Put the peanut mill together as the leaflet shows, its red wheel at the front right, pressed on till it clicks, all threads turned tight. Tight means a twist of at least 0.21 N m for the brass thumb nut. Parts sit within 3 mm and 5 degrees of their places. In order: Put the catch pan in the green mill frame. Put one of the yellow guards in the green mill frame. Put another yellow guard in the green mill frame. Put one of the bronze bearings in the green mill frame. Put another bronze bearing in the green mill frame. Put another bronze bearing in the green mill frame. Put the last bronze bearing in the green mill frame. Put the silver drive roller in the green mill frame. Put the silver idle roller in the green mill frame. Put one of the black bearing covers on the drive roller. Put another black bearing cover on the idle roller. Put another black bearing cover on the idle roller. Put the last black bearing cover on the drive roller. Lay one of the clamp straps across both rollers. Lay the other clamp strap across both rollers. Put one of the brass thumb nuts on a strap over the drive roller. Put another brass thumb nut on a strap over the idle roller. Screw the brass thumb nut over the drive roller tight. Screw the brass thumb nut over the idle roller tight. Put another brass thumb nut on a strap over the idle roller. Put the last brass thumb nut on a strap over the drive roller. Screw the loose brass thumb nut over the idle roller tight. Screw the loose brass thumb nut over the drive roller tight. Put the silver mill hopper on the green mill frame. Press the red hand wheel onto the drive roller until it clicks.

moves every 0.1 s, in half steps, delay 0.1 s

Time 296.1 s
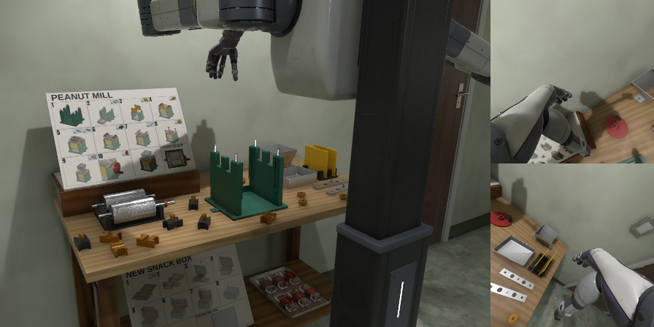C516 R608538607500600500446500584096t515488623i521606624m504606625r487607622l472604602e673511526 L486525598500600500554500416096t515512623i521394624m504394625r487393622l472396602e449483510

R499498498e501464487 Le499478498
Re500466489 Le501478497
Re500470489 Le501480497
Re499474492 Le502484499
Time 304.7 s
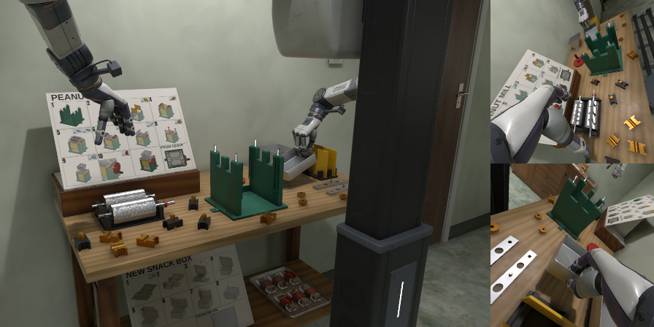C516 R561598615501600501420502440000t516543623i525554626m507554625r490541557l478541552e611519566 L422556493500600500462500408096t515512623i521394624m504394625r487393622l472396602e427465404

hold
hold
R492486493499508503500m497479487r499501499
R483470486499518503500
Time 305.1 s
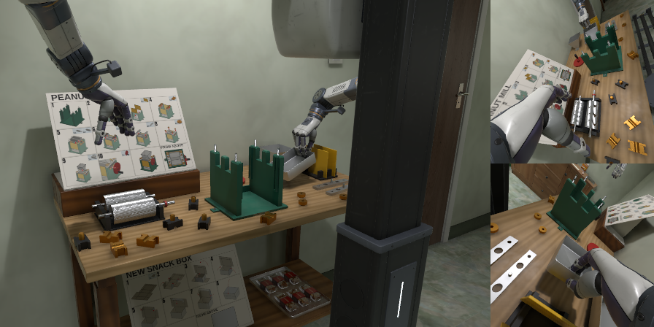C516 R560597615501600501419501442000t515543623i523554626m507554625r490542556l478542551e612520565 L421556493500600500462500408096t515512623i521394624m504394625r487393622l472396602e427465404

R471448476500534504500e565504475
R461430467499546507500
R450410457498556510500
R442398449498562510500
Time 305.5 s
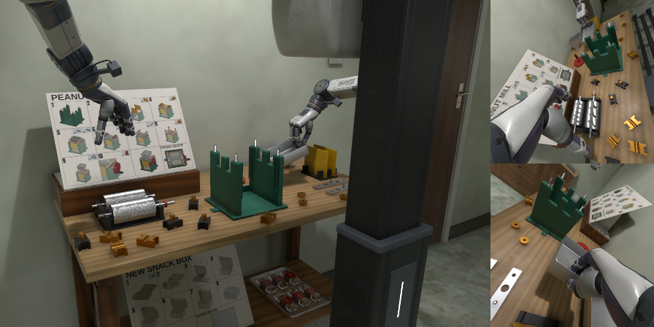C516 R553584609498600501405498467000t515543623i523554626m507554625r490543556l478542551e626520559 L422556493500600500462500408096t515512623i521394624m504394625r487393622l472396602e427465404

R435394444499568512500
R431400439499568512500
R426410428499568512500e519520460
R424418420499566512500e492542453
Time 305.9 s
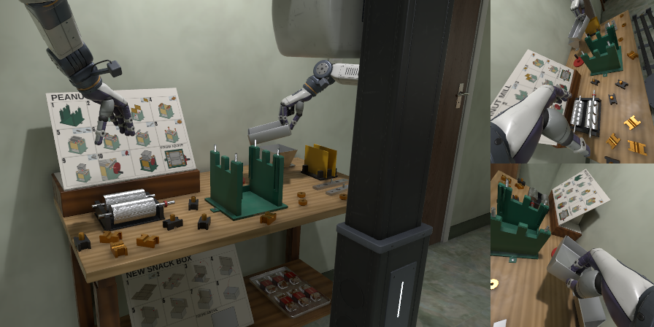C516 R541566600493600503401493507000t515543623i523554626m507554626r490543556l478542551e635520553 L422556493500600500462500408096t515512623i521394624m504394625r487393622l472396602e427465404

R424434414500562511500e464562444
R432448419501554508500t506535480m498478486e442566440
R446466434501542506500
R461480452500530504500
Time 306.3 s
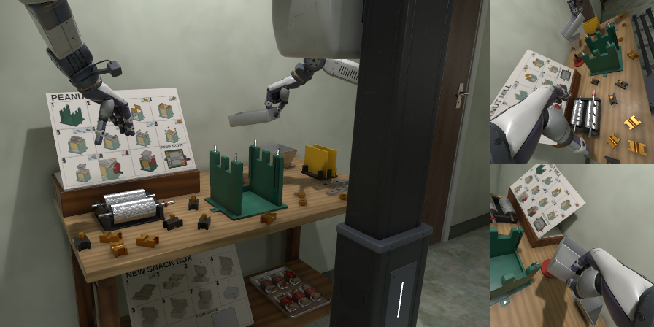C516 R527554583489599507412487546000t515543623i523554626m506554625r490543556l478542551e629530543 L421556493500600500462500408096t515512623i521394624m504394625r487393622l472396602e427465404

R472490462502520504500
R476492467501516502500
R478494466503514501500
R476494461503516501500i495477488
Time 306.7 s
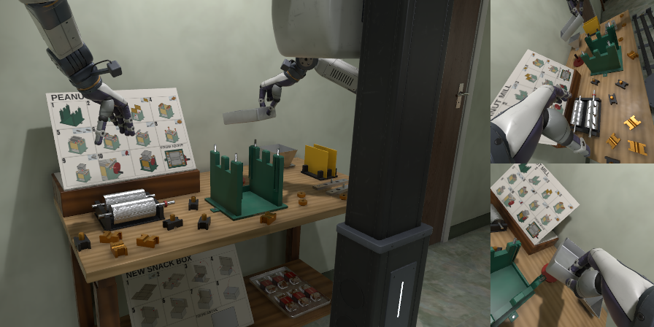C516 R520552575488599510421485559000t516543623i523554626m505554625r490543556l478542551e619538534 L422556493500600500462500408096t515512623i521394624m504394625r487393622l472396602e427465404

R467496440503524503500
R458498416503532503500
R459506389503536503500e441532404
R470516375503536503500e467518432
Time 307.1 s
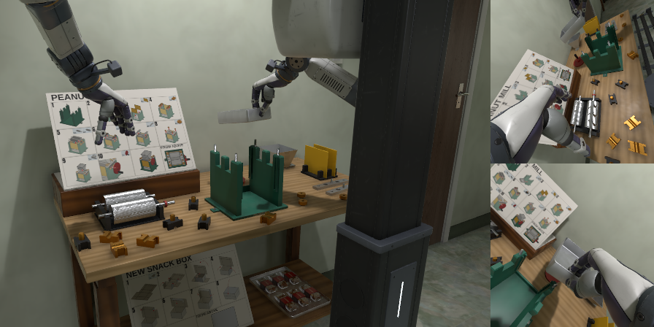C516 R514551563489599513432483571000t516543623i523554626m505554625r490543556l478542551e610543524 L422556493500600500462500408096t515512623i521394624m504394625r487393622l472396602e427465404

R493532374503530503500e502506446
R515542383503524503500e525502438
R525544401501516502500t505534480e532500431
R524538421501510502500e529498438
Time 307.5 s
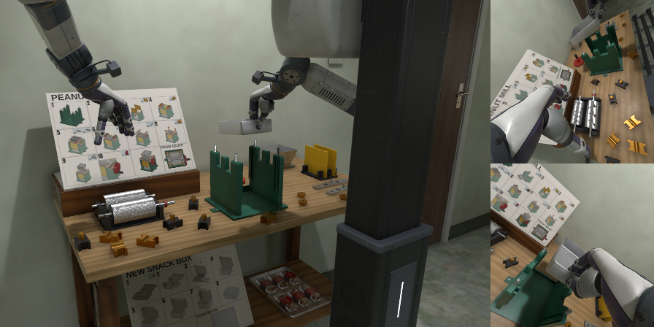C516 R514559537490598517449480583000t516543623i523554626m505554625r490543556l478542551e610546507 L422556493500600500462500408096t515512623i521394624m504394625r487393622l472396602e427465404

R515536450501506502500e522496461
R506534473e516496482
R501522493500502500500e506498495
hold
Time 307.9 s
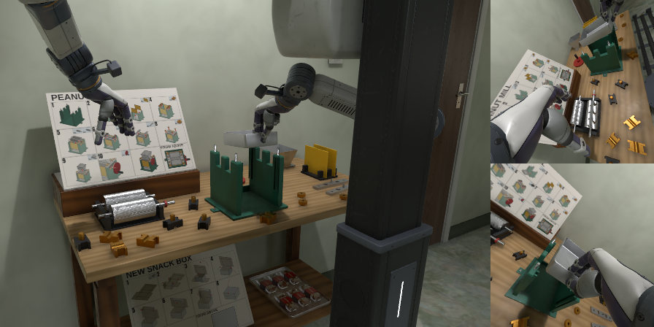C516 R515565529490598518451479585000t516543623i523554626m505554625r490543556l478542551e613545501 L421556493500600500462500408096t515512623i521394624m504394625r487393622l472396602e427465404

hold
hold
hold
R501504502502494499500
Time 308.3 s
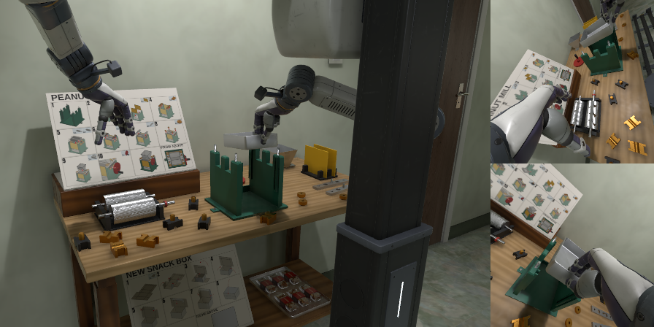C516 R516566530490598518452480585000t516543623i523554626m505554625r490543556l478542551e613545501 L422556493500600500462500408096t515512623i521394624m504394625r487393622l472396602e427465404

R502510504503488501500t504534481
R502530504503488501500
R501548502
R503562501
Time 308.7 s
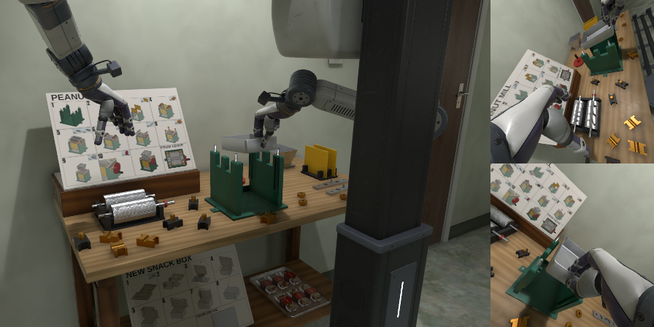C516 R516571530489598518446479582000t516543623i523554626m505554625r490543556l478542551e617544504 L422556493500600500462500408096t515512623i521394624m504394625r487393622l472396602e427465404

R500568500
R499582498e508496507
R499596498e504498509
R503602501
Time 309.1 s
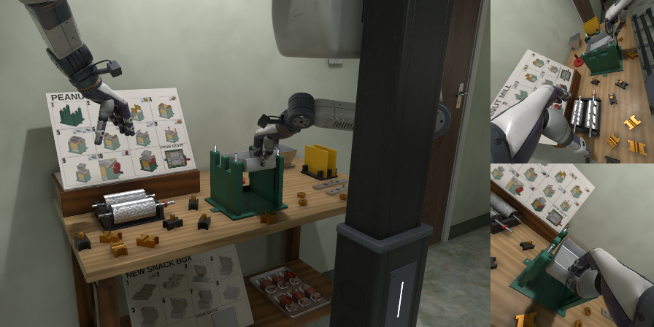C516 R516585530489598518446479582000t516543623i523554626m505554625r490543556l478542551e618544504 L421556493500600500462500408096t515512623i521394624m504394625r487393622l472396602e427465404

R501602502500498500500
R500592500
R500578500
R500562500i495477488m499478485
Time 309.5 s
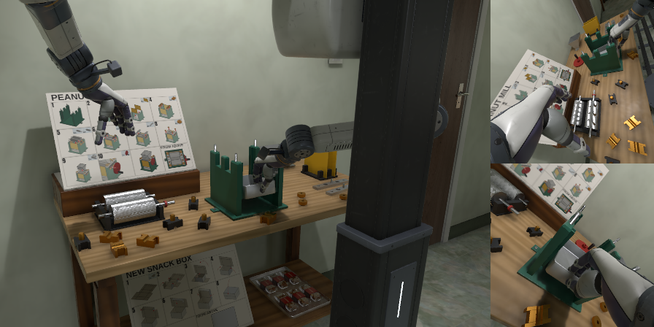C516 R516605530489598518445479581000t516543623i523554626m505554625r490543556l478542551e617544505 L422556493500600500462500408096t515512623i521394624m504394625r487393622l472396602e427465404

R500554500e485504505
R496536506501502502500
R492520512500504500500
R489506518500504500500
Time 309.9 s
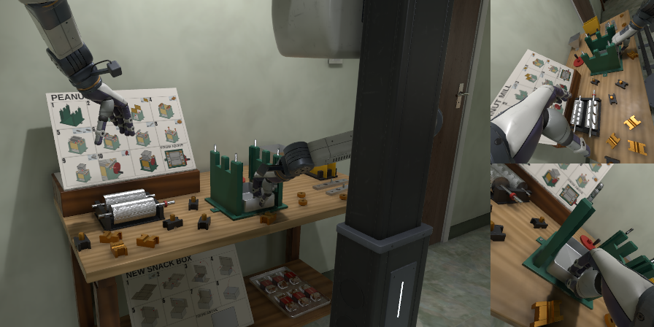C516 R515614531489598519446478581000t516542623i523554626m506554625r490543556l478542551e614545505 L422556493500600500462500408096t515512623i521394624m504394625r487393622l472396602e427465404

R487502519500504500500
R491500515
R496500506
hold
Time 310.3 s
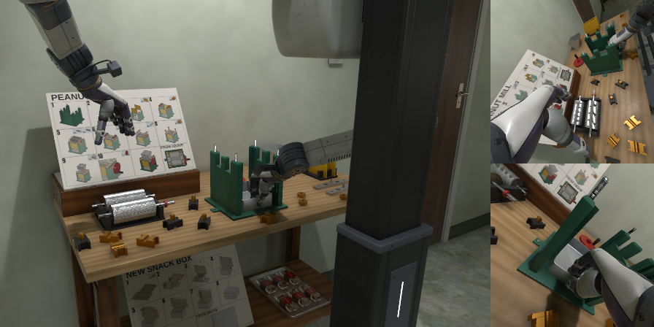C516 R514615534489598519448479583000t515542624i523553625m506553625r490543556l478542551e611546506 L422556493499600500462500408096t515512623i521394624m504394625r487393622l472396602e427465404

hold
Rt502528486i496483492m499484490
R497498503t500510497i499494498m500494497
Rt500499500i498501500m500501500
R499496503t499498500i496504500m500503500
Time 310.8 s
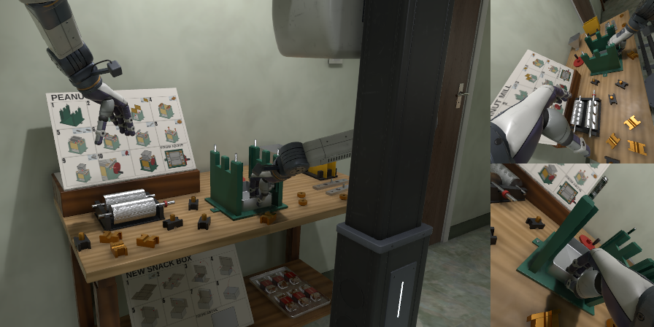C516 R514614534489598519448479583000t516540624i526553625m506553625r490543556l478542551e611546506 L422556493500600500462500408096t515512623i521394624m504394625r487393622l472396602e427465404

R499482503t500496500i499505500m500505500
R501460502t500500499i500502500m500502500r500499502l500499501
R498432505501494497500t500494499i500507500m500507500r500498503
R494408511502484495500t500493499i500507500m500506500r500498506l501498505e523494531
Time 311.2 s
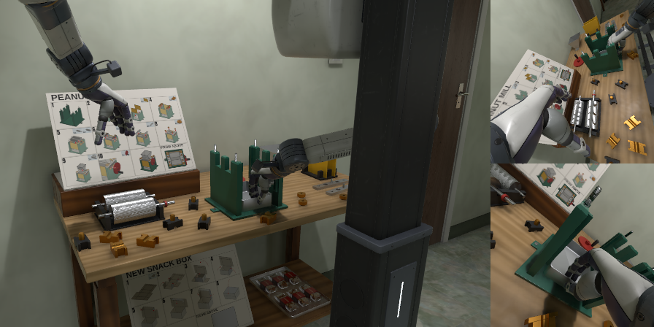C516 R513609534489598519448479583006t515536624i523557625m506557625r490542557l478541551e613545506 L421556493500600500462500408096t515512623i521394624m504394625r487393622l472396602e427465404

R486390526502464490500t500493500i500506500m500506500r500500504l500500504e522490573
R482380543502444486500t500497500r500500503l501499503e520482612
R496384568504438485500t500500501r500500502l500500502e525466638
R516396585505446487500r500500502e535448646
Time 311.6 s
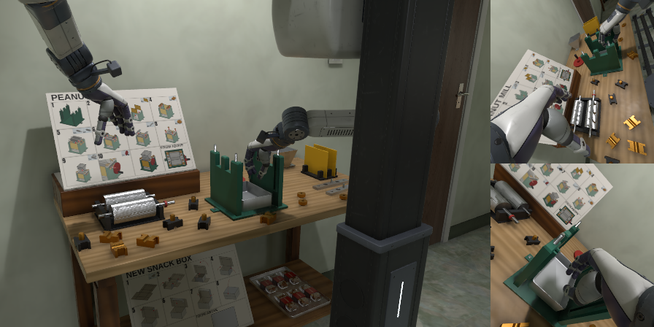C516 R511587540491598518426482564019t515529624i523564625m506564625r490541562l478540556e618542525 L422556492500600500462500408096t515512623i521394624m504394625r487393622l472396602e427465404

R543414601504458489500r500500502l500500503
R560430609501470493500r500500502l501500502
R574448616500480496500r500500502
R579460616501484497500r500500502l501500501
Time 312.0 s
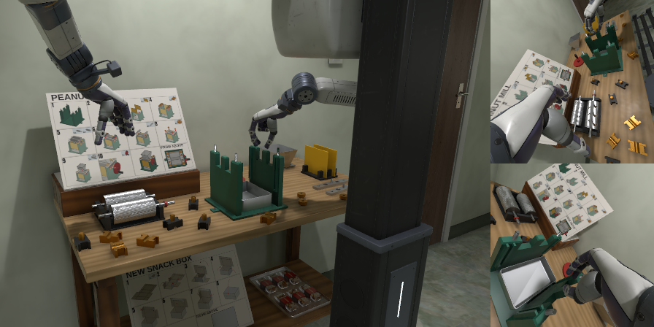C516 R518572558493598519411486543019t515530625i523564625m506564625r490541564l478539558e626531544 L421556493500600500462500408096t515512623i521394624m504394625r487393622l472396602e427465404

R583476616503480497500
R584488613505474496500
R589506614508466494500
R585518606508462494500
